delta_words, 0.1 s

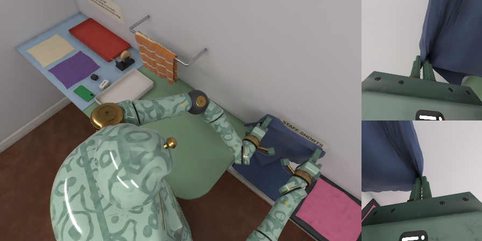R 547 821 331, 66 0 75, 0 -100 -1, 4. L 380 824 482, 65 1 76, 0 100 -1, 8. Base. Camera 1129, 0 86 51, 100 1 0

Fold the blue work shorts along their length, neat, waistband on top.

R right 0 tipaway 0 close 1 L up 1 tipaway 0 close 4 B497507500
